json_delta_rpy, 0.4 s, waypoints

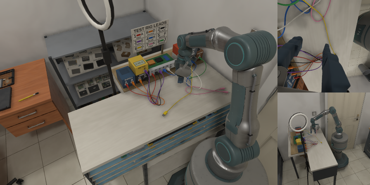R 492 -57 146, -7 7 -100, -92 39 9, 60. Base. Camera -95 472 873, 63 -27 -73, -45 -89 -6

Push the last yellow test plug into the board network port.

{"arm": {"position": {"x": -54.2, "y": 79.4, "z": -48.9}, "rotation": {"roll": -0.5, "pitch": -2.9, "yaw": 24.9}}}
